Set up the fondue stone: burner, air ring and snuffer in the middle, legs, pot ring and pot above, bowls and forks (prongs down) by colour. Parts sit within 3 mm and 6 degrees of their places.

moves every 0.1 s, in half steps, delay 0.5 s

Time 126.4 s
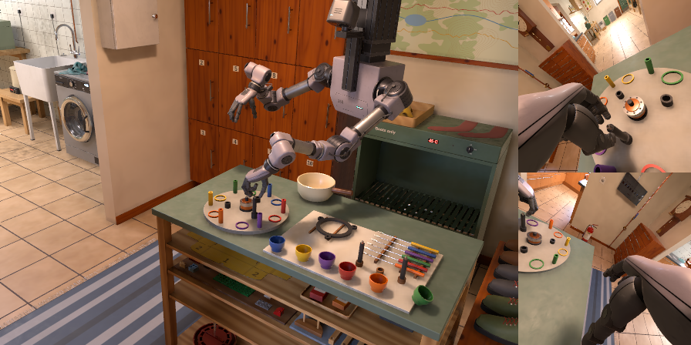C525 R489668763500600500418500443096t515488623i526605624m505606625r484606622l460602603e524668840 L504705642499600502596502474025t515473624i522433626m505433625r489460566l473462559e588673682

L598502424501484497500
L601502420501484497500
L599500421500484500500
L599500421500484500500
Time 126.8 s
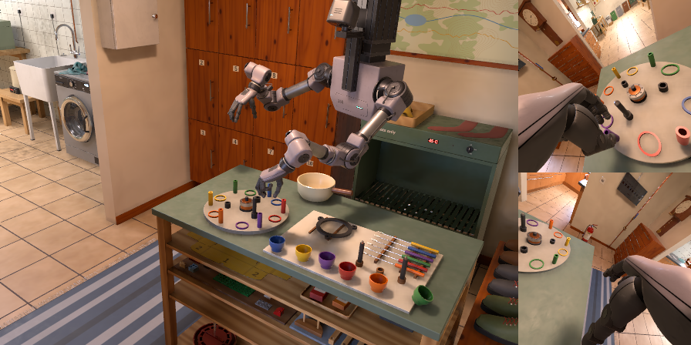C525 R489668763500600500418500443096t515488623i526605624m505606625r484606622l460602603e524667840 L523703628498600502599502484026t515474624i522433626m505433625r489460566l473462559e601681674

L597500422500484500500
L597500422500484500500
L601500420499482498500
L601502420499482498500
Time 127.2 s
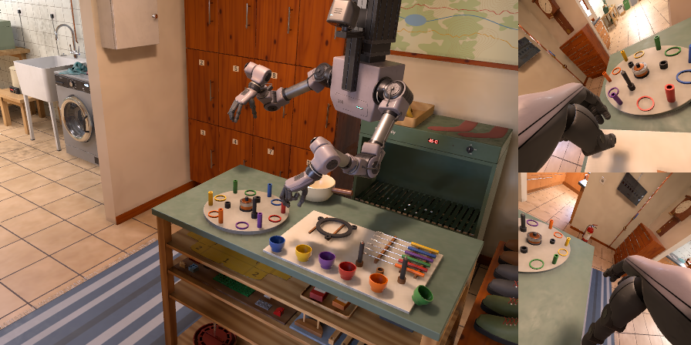C525 R489668763500600500418500443096t515488623i526605624m505606625r484606622l460602603e524667840 L545703611499600501600501496026t515474624i522433626m505433625r489460566l473462559e620685661

L597502422500484500500
L599500421500484500500
L599500421499484498500
L600500423499484498500
